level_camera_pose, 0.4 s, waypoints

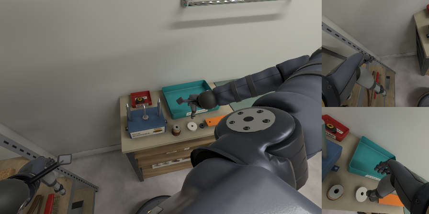R 161 568 454, 0 100 1, -1 -1 100, 70, tips 15 4 125, 21 90 126, 4 89 126, -13 90 122, -27 92 108. L -341 485 113, 0 100 0, 68 0 -73, 96, tips 15 12 123, 21 -106 124, 4 -106 125, -13 -107 122, -28 -104 102. Base. Head -43 50. Camera 687, 0 77 64, 100 0 0
R540642363500600501499499600070t500500500i500500500m500500500r500500500l500500500 L415621278500600500568500427096t500500500i500500500m500500500r500500500l500500500 B500500500 E500500

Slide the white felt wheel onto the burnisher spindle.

R544659355500600500492500600071
